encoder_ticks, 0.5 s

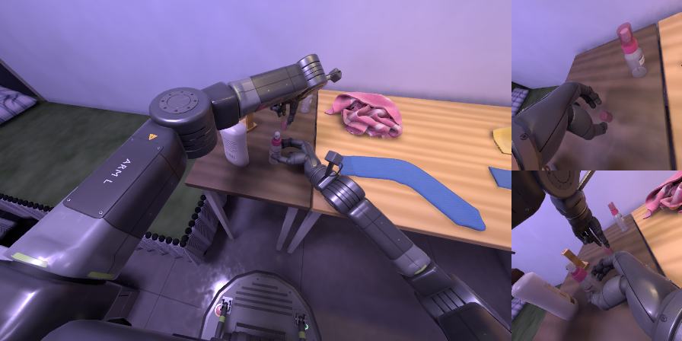R joints 35 31 -44 117 12 -36 109, 532 5 51, 25 93 -26, 97 -26 0, 29, tips 16 22 124, 26 66 126, 7 66 125, -10 43 56, -22 42 51. L joints 101 -5 -93 45 56 -82 84, 698 -9 52, 1 -1 -100, -87 -50 0, 38, tips 15 -20 125, 24 -73 125, 6 -74 125, -9 -40 65, -21 -39 60. Torso joints 169. Base. Camera 165 11 457, 57 11 -81, 14 -99 -3
2451,2397,1550,3376,2185,1642,3285,29,16,22,124,26,66,126,7,66,125,-10,43,56,-22,42,51,3197,1986,984,2555,2685,1117,3000,38,15,-20,125,24,-73,125,6,-74,125,-9,-40,65,-21,-39,60,169,0,0,2048

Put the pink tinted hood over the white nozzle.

2449,2396,1549,3372,2182,1646,3284,14,16,54,113,21,46,119,6,53,121,-10,43,56,-22,41,51,3176,1985,956,2556,2686,1143,3021,38,15,-20,125,24,-73,126,6,-74,125,-9,-40,65,-21,-39,60,169,0,0,2048
